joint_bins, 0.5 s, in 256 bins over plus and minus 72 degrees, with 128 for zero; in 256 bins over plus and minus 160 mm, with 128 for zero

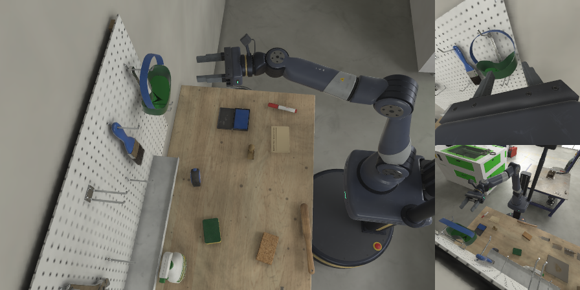R joints 16 27 59 -100 -26 -76, 738 -91 1474, 99 17 -1, 17 -99 -4, 62. Torso joints 591. Camera 556 498 2298, 11 -39 -91, -99 -13 -7

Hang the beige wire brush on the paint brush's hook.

130 111 160 130 103 104 144 128
